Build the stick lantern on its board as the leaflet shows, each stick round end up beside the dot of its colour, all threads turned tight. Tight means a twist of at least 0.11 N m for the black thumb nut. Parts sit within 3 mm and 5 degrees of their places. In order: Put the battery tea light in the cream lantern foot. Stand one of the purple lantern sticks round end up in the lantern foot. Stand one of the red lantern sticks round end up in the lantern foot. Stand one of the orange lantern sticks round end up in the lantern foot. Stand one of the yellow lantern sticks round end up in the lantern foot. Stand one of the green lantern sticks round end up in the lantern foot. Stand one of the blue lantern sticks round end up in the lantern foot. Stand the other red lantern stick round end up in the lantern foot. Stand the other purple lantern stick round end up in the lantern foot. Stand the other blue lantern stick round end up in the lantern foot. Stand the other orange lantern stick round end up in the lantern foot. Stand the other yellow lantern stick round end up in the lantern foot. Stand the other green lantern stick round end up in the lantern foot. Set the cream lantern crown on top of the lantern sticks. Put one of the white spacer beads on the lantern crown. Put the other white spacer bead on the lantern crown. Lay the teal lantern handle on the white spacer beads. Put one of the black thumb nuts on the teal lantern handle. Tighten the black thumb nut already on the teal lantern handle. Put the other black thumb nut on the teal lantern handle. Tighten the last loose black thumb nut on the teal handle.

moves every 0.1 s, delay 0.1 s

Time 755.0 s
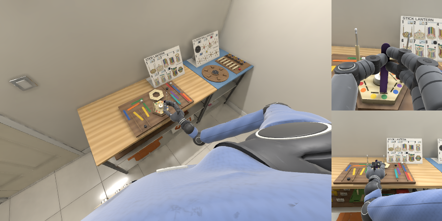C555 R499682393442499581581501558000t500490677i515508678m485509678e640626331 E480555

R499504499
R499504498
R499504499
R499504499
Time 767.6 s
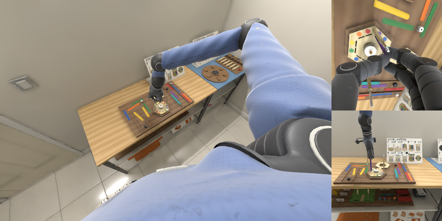C555 R477675401486595526431471566000t500494676i515507678m485505677e590558389 E480555

R500505498
R500505499
R499504499
R499504499
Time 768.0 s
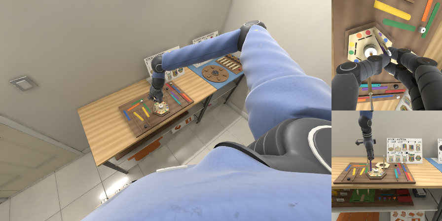C555 R477678401486595526431472566000t500494676i515507678m485505677e591559389 E480555

R499504499
R499504498
R499504498
R500503499
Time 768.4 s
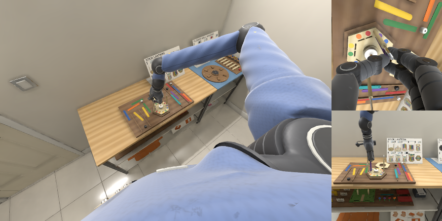C555 R477680401486595526431472566000t500494676i515507678m485505677e590561389 E480555

hold
hold
hold
hold
Rt500506497i500493497m500495498
